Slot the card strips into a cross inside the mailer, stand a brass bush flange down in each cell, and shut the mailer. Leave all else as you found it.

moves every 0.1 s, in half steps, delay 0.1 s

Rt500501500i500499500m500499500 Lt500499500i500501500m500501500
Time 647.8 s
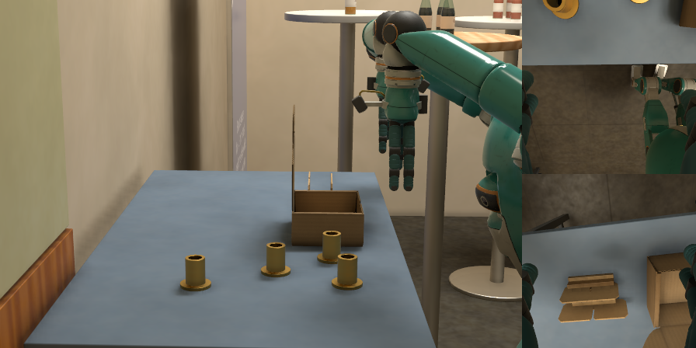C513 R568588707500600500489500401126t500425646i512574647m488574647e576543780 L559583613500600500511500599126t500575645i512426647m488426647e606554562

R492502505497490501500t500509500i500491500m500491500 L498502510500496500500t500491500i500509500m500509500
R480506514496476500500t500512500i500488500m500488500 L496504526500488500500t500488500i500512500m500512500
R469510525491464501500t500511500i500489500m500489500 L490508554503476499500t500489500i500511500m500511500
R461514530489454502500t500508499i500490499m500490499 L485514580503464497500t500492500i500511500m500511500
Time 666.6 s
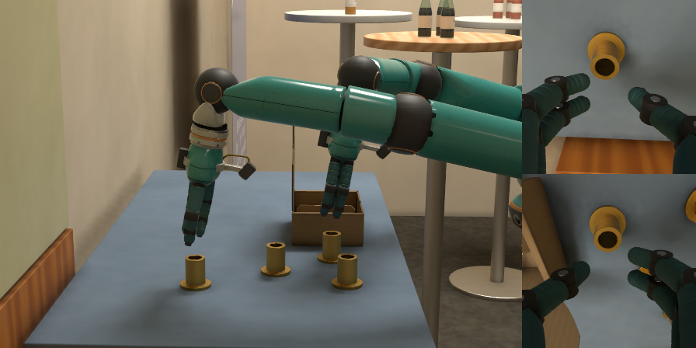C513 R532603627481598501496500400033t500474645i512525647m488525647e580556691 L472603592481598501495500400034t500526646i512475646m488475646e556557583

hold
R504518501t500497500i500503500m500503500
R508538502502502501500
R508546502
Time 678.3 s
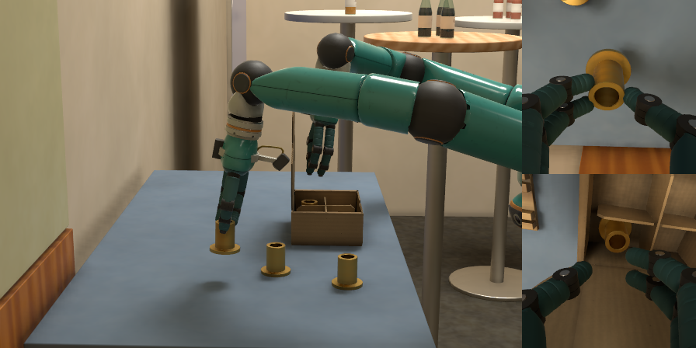C513 R528596684483598494520498402030t500476645i512523646m488523646e583556744 L488600601480598501493499400024t500521645i512479646m488479646e564551567

R508450529496448499500 L595470551501504498500
R508456529496448501500i500501500 L597476554501504498500
R504462528493448502500 L591482558501506498500
R498468527493448502500 L585486565501506498500
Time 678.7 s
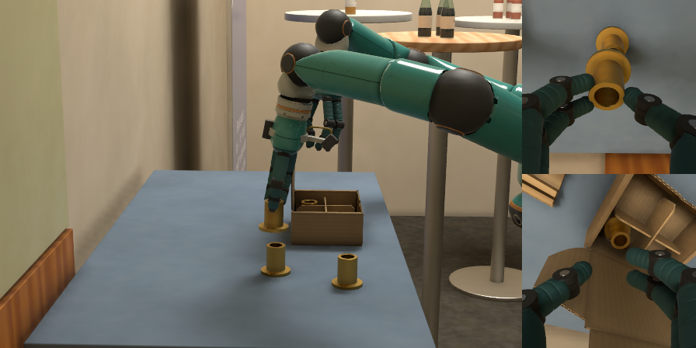C513 R529585690487598485555494417030t500476645i512523646m488524647e585554749 L508595613480598502489500401024t500521645i512479646m488479646e571545559

R495472526493448504500 L577490577501506498500e501478517
R491478522494450507500 L564496586501506498500e492476535
R486482521494450507500 L549498596
R480486519491450508500e497500495 L532500603501504498500
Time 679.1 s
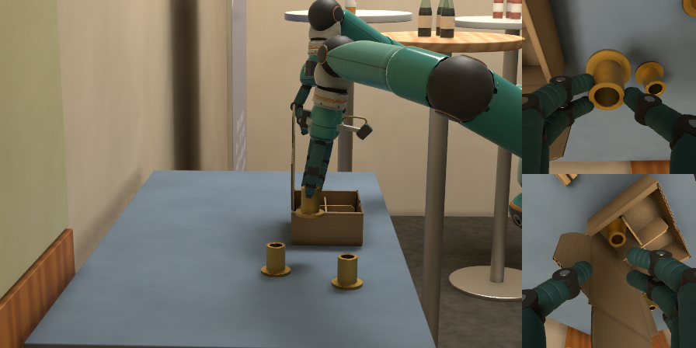C513 R528580695492597475583493444030t500476645i512524646m488524647e586555751 L524593630481598502485500401024t500521645i512479646m488479646e571541562

R472492517491450510500e495502490 L513502604500504500500
R466496515490450512500e491502483 L498502599500504500500
R466500511490452512500e485504475 L492502585
R470502510493460510500 L493502558502502501500
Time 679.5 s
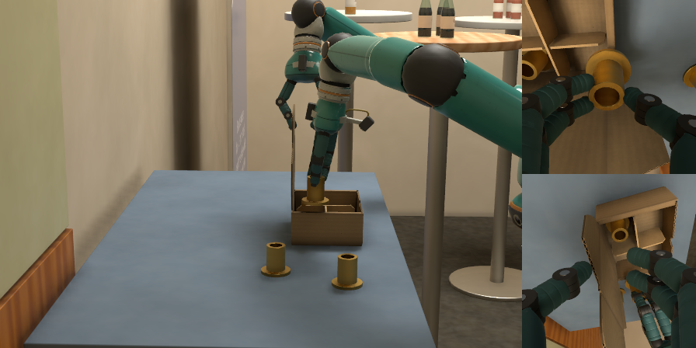C513 R522578699496594466598496479030t500476645i512524646m488524647e585556749 L526594652481598503482499402024t500521645i512479646m488479646e565538579

R479502506496472507500 L496500534502502501500
L498498514
R498500499499498502500
hold
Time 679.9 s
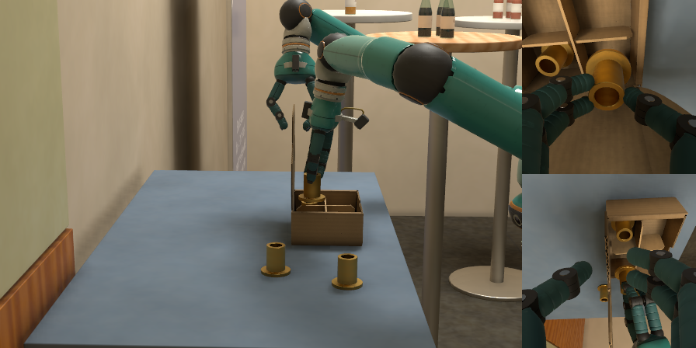C513 R518578699499593463600500496030t500476645i512524646m488524647e583556744 L525594659482598503482500402024t500521645i512479646m488479646e563539587

R500500500
L498504501
L495514503501502498500
L495532503
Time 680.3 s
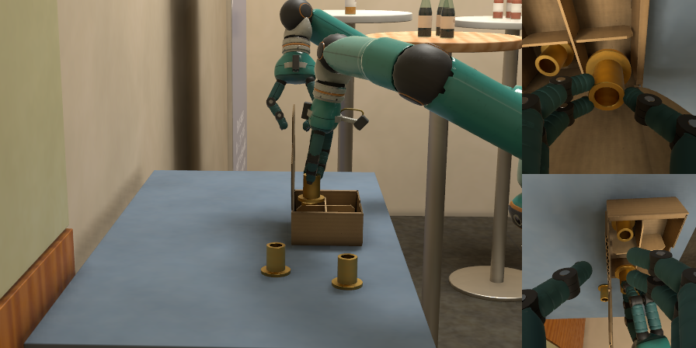C513 R518578699498593462600500496030t500476645i512524646m488524647e583556744 L524595659481598504481500402024t500521645i512479646m488479646e563539587

L496554501
L498566499
L500562500
L502548501
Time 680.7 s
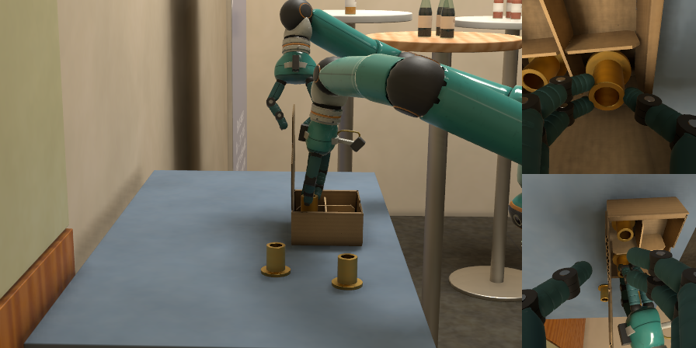C513 R518578699498593463600500496030t500476645i512524646m488524647e583556744 L524607659482598504481500402024t500521645i512479646m488479646e561543587

L500532500
L502516501
hold
hold
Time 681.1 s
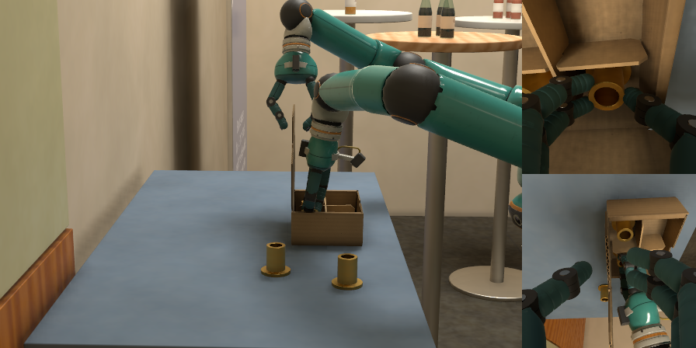C513 R518578700498593462600500495030t500476645i512524646m488524647e583556744 L524613659482598504481500402024t500521645i512479646m488479646e559547587

hold
L499502498t500493498i500507498m500507498
Lt500501500i500501500m500501500
L499502498502500501500t500502500i500499500m500499500
Li500498500m500499500
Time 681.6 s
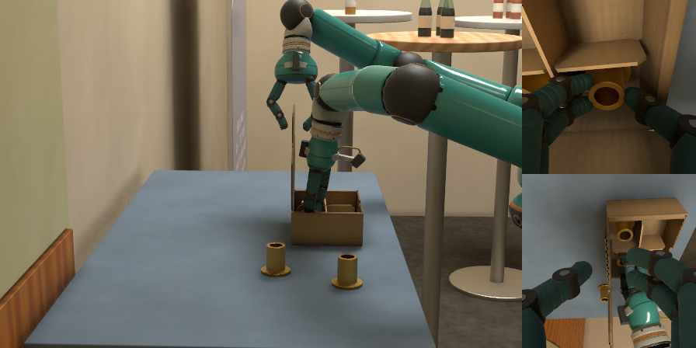C513 R518578700498593462600500495030t500476645i512524646m488524647e583556744 L524613659482598504481500402027t500522645i512478647m488478647e559547587

hold
L501498498
L501486498t500501500
L499468496m500500499
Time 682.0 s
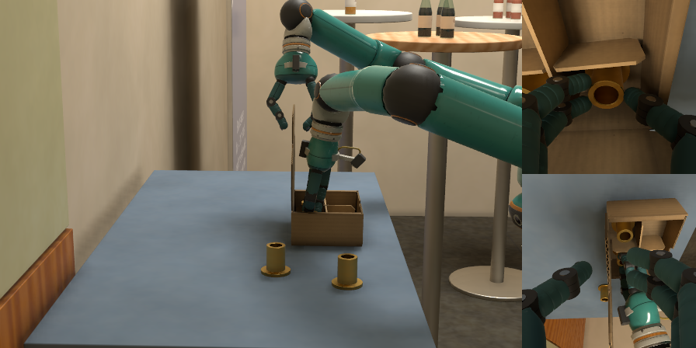C513 R518578700498593462600500495030t500476645i512524646m488524647e583556744 L524613659482598504481500402029t500522645i512476647m488477647e559547587

L499454475501502498500
L502452451499504498500t500501500i500501500e521476458
L502468421499506498500
L497490403499506496500t500501501m500500501
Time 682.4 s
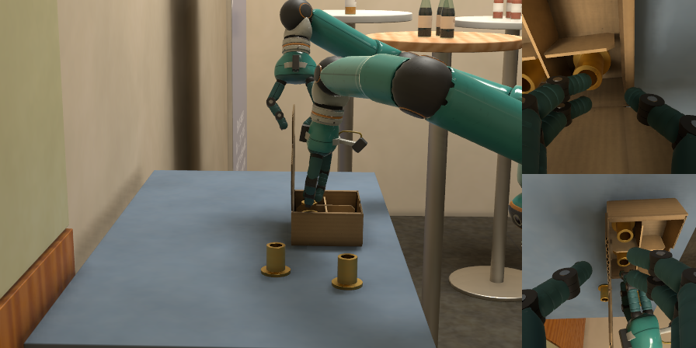C513 R518578700498593462600500496030t500476645i512524646m488524647e583556744 L524604652483598504479501402029t500523645i512477647m488477646e562543582

L489500395497506495500
L481500394497506495500t500501500i500499500
L469498399497508495500
L453498405499508496500
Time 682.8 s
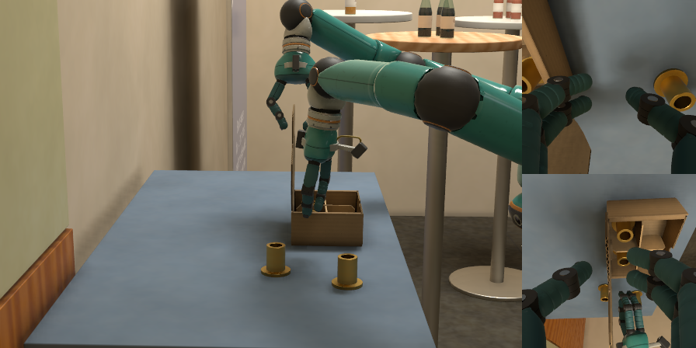C513 R518578699498593462600500495030t500476645i512524646m488524647e583556744 L521603629486599504474500403030t500524645i512477647m488477647e568545565

L441500418499506496500e508510479
L438500434497506497500
L449498454
L464500473498502499500
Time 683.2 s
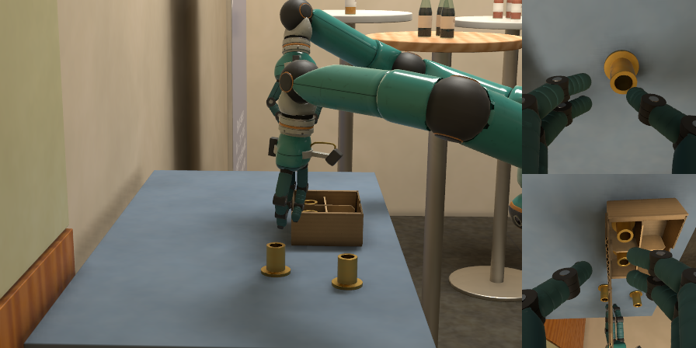C513 R518578700498593462600500495030t500476645i512524646m488524647e583556744 L509603612490599503469500405031t500525645i512476647m488477647e570548559

L481500486
L493500496500500500500
L500500500
hold
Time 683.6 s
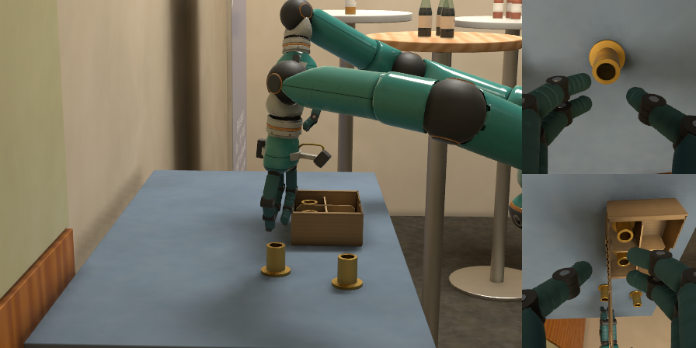C513 R518578699498593462600500495030t500476645i512524646m488524647e583556744 L506603609490599503469500405031t500525645i512476647m488477647e569549560

L500504500t500504500i500496500m500496500
L501518502
L503536503i500497500
L502544501
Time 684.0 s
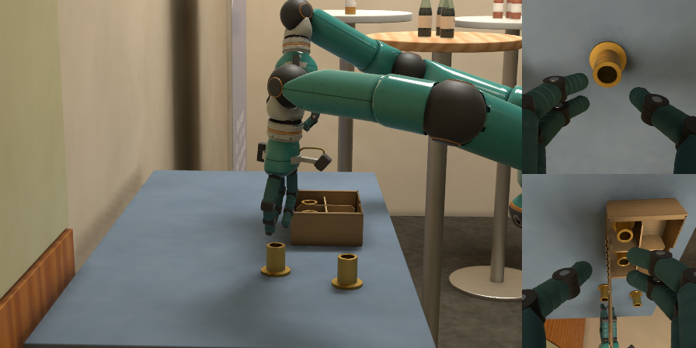C513 R518578699498593462600500495030t500476645i512524646m488524647e583556744 L506606610490599503469500405037t500528645i512473647m488474647e569550559

L502542501
L500532500
L500522500
hold
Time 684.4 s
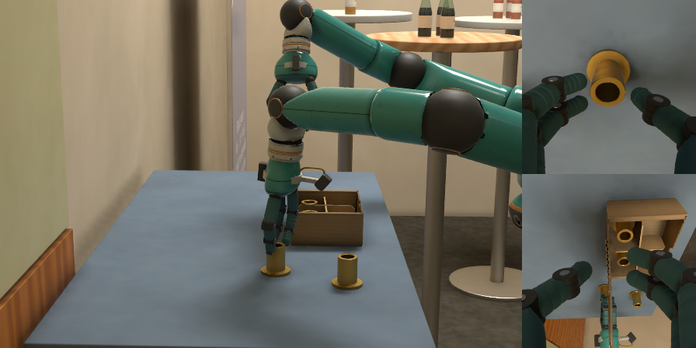C513 R518578699498593462600500496030t500476645i512524646m488524647e583556744 L506614610490599503469500405039t500528645i512473647m488473647e568552558

hold
L500500500
hold
Lt500496500i500504500m500505500
Li500505500m500506500
Lt500496500i500505500m500506500
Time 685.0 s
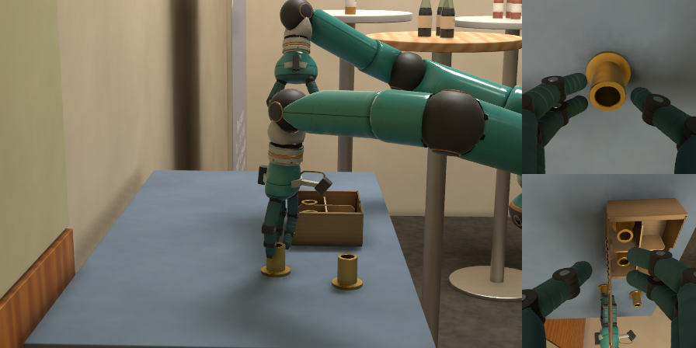C513 R518578699498593462600500495030t500476645i512524646m488524647e583556744 L506614610490599503469500405037t500528645i512473647m488474647e568553558

Lt500496501i500505500m500506500
Lt500496501i500505500m500506500
Lt500495500i500505500m500501499
Lt500497499i500502500m500504499
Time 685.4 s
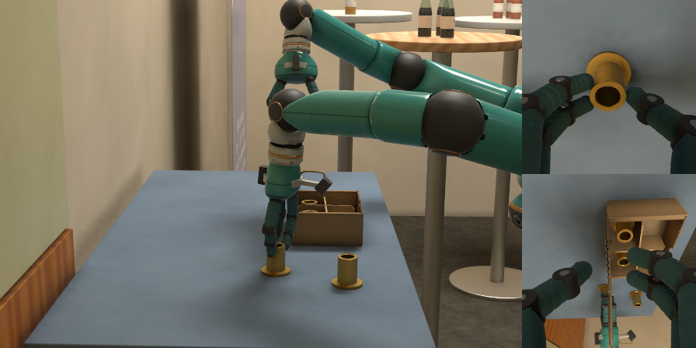C513 R518578700498593462600500495030t500476645i512524646m488524647e583556744 L506614610490599503469500405027t500523646i512479647m488480647e568553558

Lt500491496i500506497m500509497
Lt500488495i500509496m500512496
Li500509497
L500496500t500488496
L502482501
L507464506
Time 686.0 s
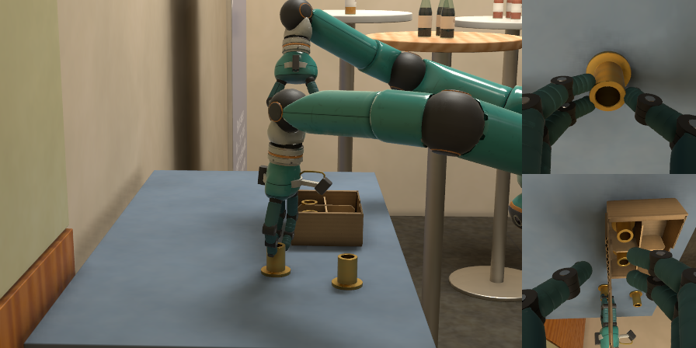C513 R518578699498593462600500495030t500476645i512524646m488524647e583556744 L506614610490599503469500405024t500521645i512480646m488481647e568553558

L528452525i500509497
L551448546
L562448564t500486495i500511497m500512496e506466514
L565454576t500484494i500512496m500513495e501464525
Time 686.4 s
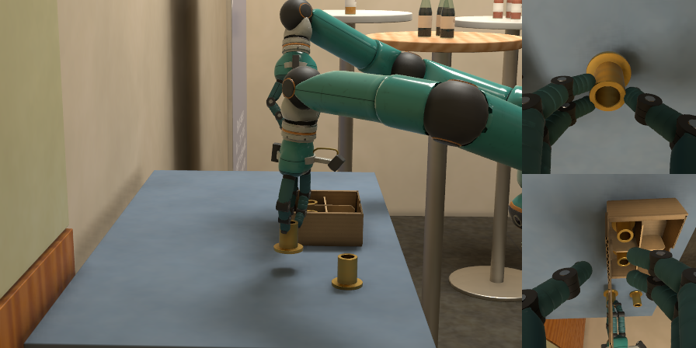C513 R518578699498593463600500496030t500476645i512524646m488524647e583556744 L514604617490599503469500405024t500521645i512480646m488481647e569549559

L563458583m500514495
L558460588i500512496
L554464593
L553472595
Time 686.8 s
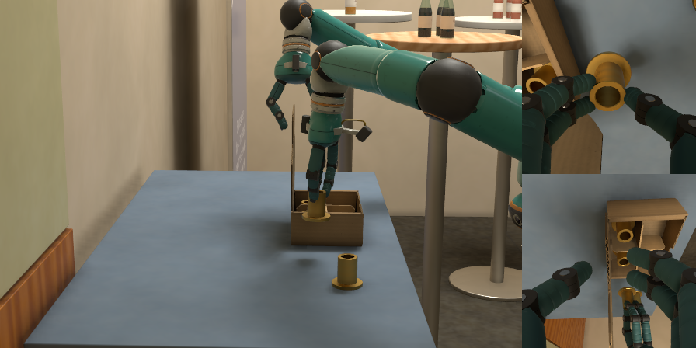C513 R518578699498593463600500496030t500476645i512524646m488524647e583556744 L527596635490599503469500405023t500521645i512481646m488481647e568542566

L552486592
L548498585e490480564
L538506563e494484550
L526506541
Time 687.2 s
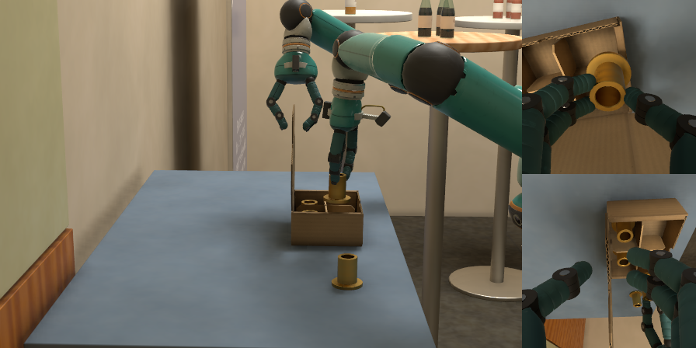C513 R518578700498593463600500496030t500476645i512524646m488524647e583556744 L537593654490599503469500405023t500521645i512481646m488481647e565538579

L513504519500500500500
L505500506
hold
hold
L498508501501500498500
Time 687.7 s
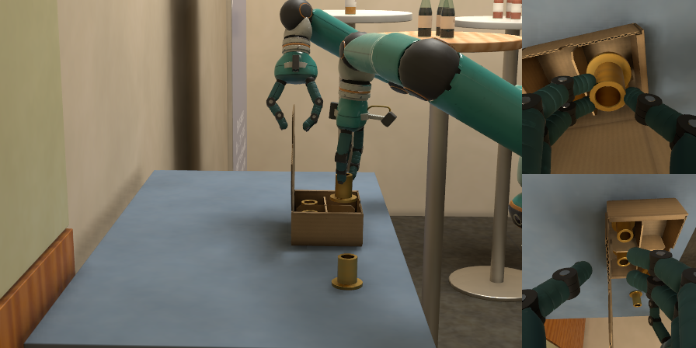C513 R518578699498593463600500496030t500476645i512524646m488524647e583556744 L540594658490599503469500405023t500521645i512481646m488481647e565537584

L498522501
L498544499501500498500
L500562500
L500564500
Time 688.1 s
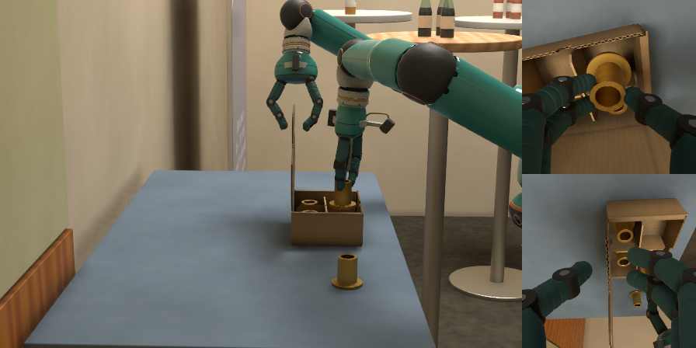C513 R518578700498593462600500495030t500476645i512524646m488524647e583556745 L539600658491600503469500405023t500521645i512481646m488481647e563539584

L500556500
L500538500
L500522500
L500510500
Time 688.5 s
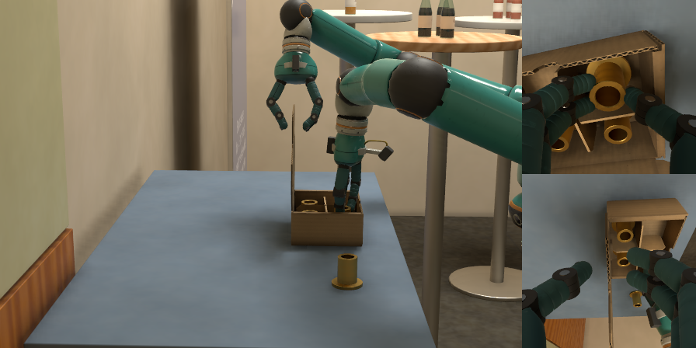C513 R518578700498593462600500495030t500476645i512524646m488524647e583556745 L539612658491600503469500405023t500521645i512481646m488481647e561544584

hold
hold
Lt500488496i500509497m500510497
L500498500499500502500t500496499i500503499m500504499
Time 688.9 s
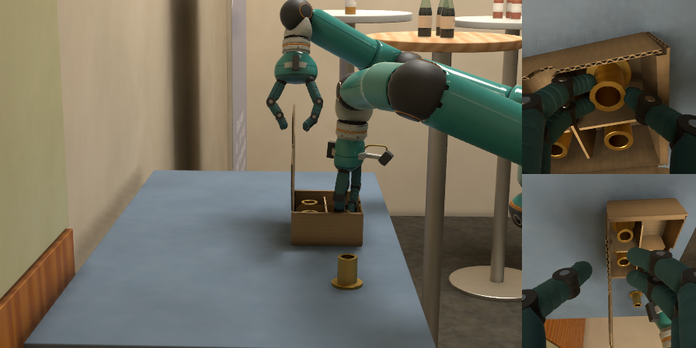C513 R518578700498593462600500495030t500476645i512524646m488524647e583556745 L539613658491600504469501405023t500521645i512481646m488481647e561545584

Lt500501500i500499500m500499500
Lt500502500i500498500m500498500
Lt500502500i500497500m500498500
L501498498i500498500
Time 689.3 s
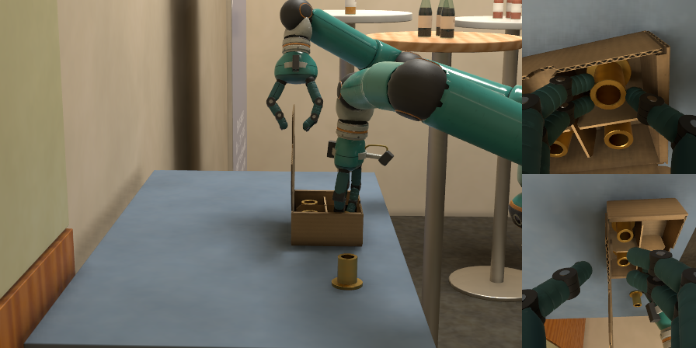C513 R518578699498593462600500495030t500476645i512524646m488524647e583556745 L539613658490599503469500405028t500524646i512479647m488479647e561544584

L501486498
L501470496501502498500
L499456483499510498500m500498500
L497452462496522499500
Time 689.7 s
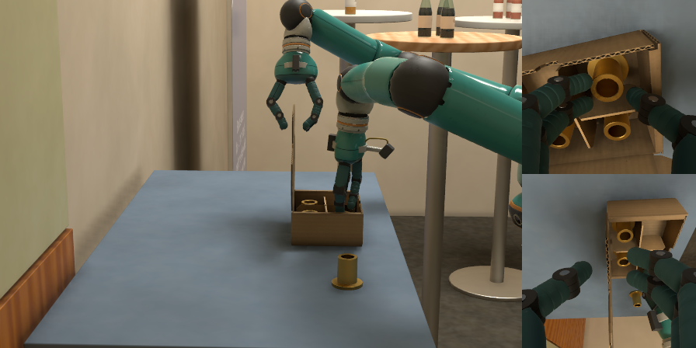C513 R518578700498593462600500495030t500476645i512524646m488524647e583556745 L540609658491600504467500406030t500525646i512477647m488478647e561543583

L497468439494536498500e518492453
L495488424490546497500e519500443
L495498417490550497500i500499500
L495500417490550497500
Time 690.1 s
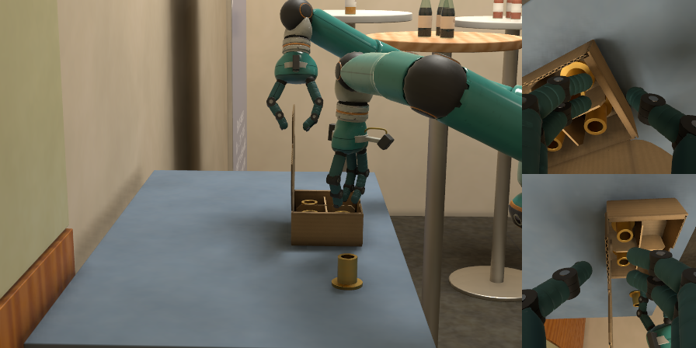C513 R518578699498593462600500496030t500476645i512524646m488524647e583556745 L539603644493600501442496418031t500525646i512477647m488476647e565542574

L494502415491550495500
L493500417491550495500
L493500417491552495500
L495500417493552494500
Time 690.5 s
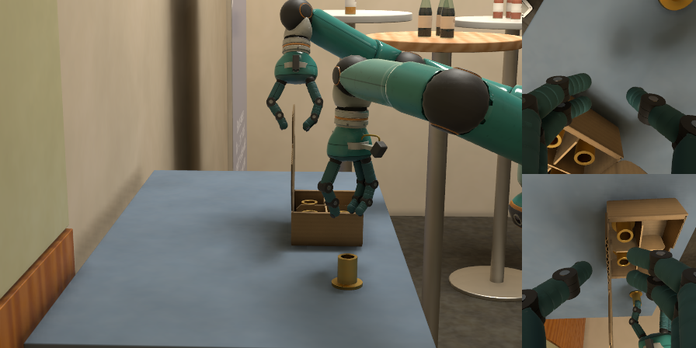C513 R518578699498593462600500495030t500476645i512524646m488524647e583556745 L538603625495600496416494446031t500525646i512476647m488476647e570545560

L495500417493550494500
L495500417493550494500e534508456
L495500419492548493500
L495498424493546494500
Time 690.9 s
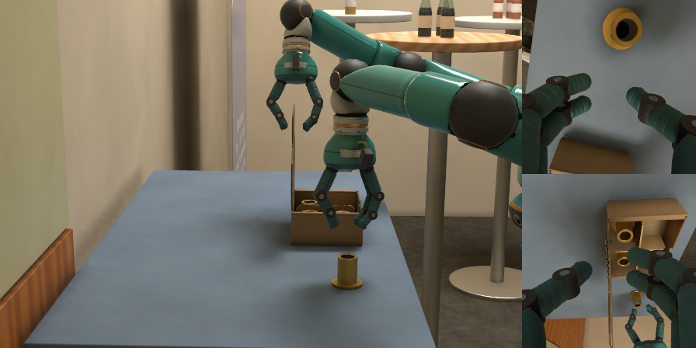C513 R518578699498593462600500495030t500476645i512524646m488524647e583556745 L537603607498600493402497481031t500525646i512476647m488476647e577549549

L495500438495538494500
L496500457497526497500
L497500480
L500500494498504499500
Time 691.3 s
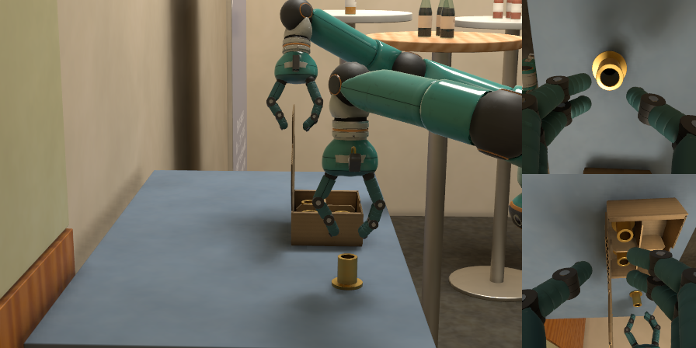C513 R518578699498593462600500495030t500476645i512524646m488524647e583556744 L536603595499600490400500505031t500525646i512476647m488476647e582551543

hold
hold
L498518501t500504500i500496500m500496500
L498536501
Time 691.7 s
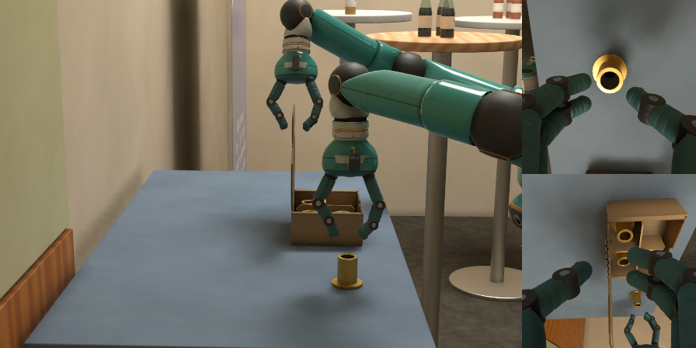C513 R518578700498593462600500495030t500476645i512524646m488524647e583556744 L536603595499599490400500506031t500525646i512476647m488476647e583551542

L498544501
L500542500
L500534500
L500522500
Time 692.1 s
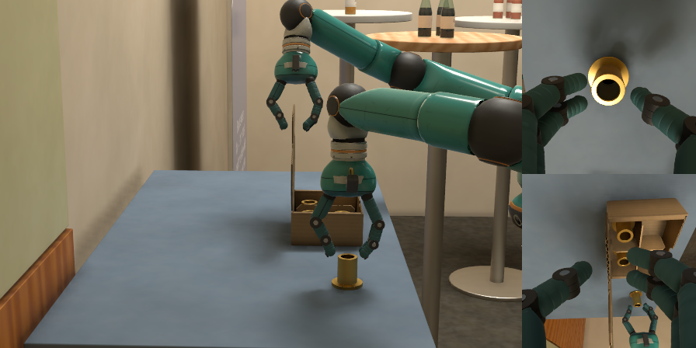C513 R518578699498593463600500495030t500476645i512524646m488524647e583556744 L536612595499599489400500506039t500528646i512473647m488472647e582553542

hold
L500502500
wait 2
Lt500494500i500505500m500506500
L500500500
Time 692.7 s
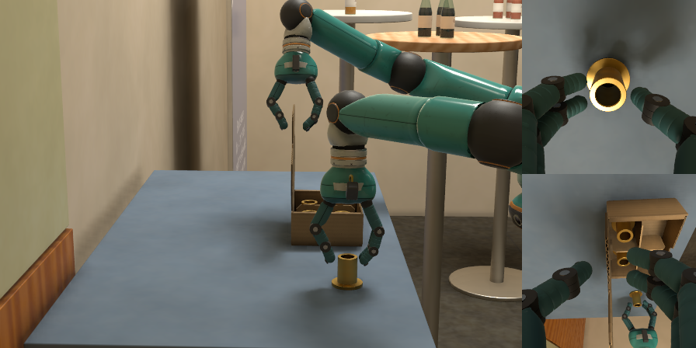C513 R518578699498593462600500496030t500476645i512524646m488524647e583556744 L535614595499599489400500506039t500528646i512473647m488472647e582554542

Lt500494500i500505500m500506500
Lt500494500i500505500m500506500
Lt500499500i500505500m500506500
Lt500498499i500501499m500502499
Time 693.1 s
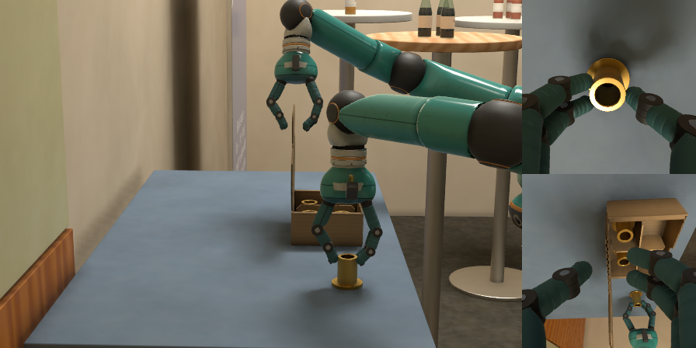C513 R518578700498593462600500495030t500476645i512524646m488524647e583556744 L535614595499599489400500506027t500523646i512478647m488479648e582554542

Lt500492497i500505498m500506497
Lt500485495i500509497m500509496
Lt500481493i500512496m500513495
Li500512496
L500492500t500484494
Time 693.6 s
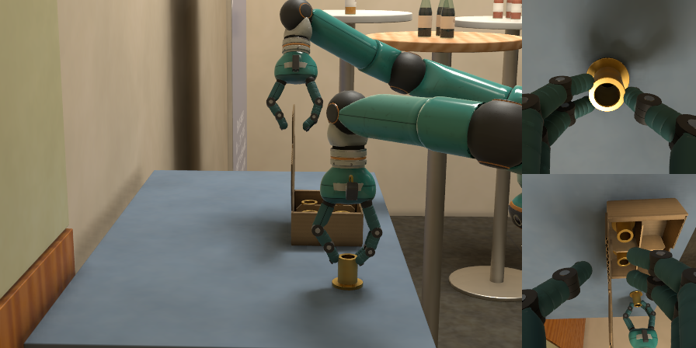C513 R518578699498593462600500495030t500476645i512524646m488524647e583556744 L535614595499599489400500506024t500521645i512479646m488480646e582554542

L499476502
L501458517500508500500i500513496e497480512
L502444542502522499500
L504442566502534499500
